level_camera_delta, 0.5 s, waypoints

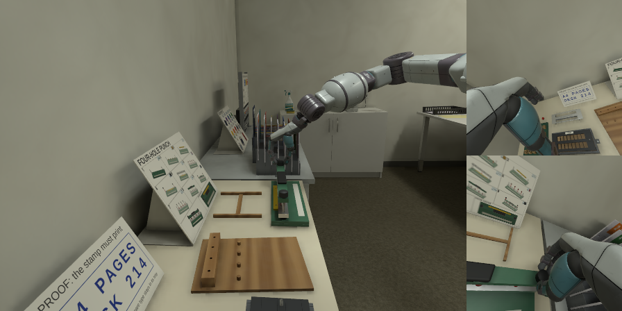R 186 358 1204, -1 100 -1, -86 -1 51, 21, tips 21 35 153, 34 78 154, 9 77 154. L 111 -110 403, 0 100 0, 98 0 20, 119, tips 22 14 152, 30 -130 154, 6 -130 154. Camera 479, -1 26 96, 100 4 0

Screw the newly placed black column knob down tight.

R499500501499620499487t503505499i499497500m500501500 L500500500
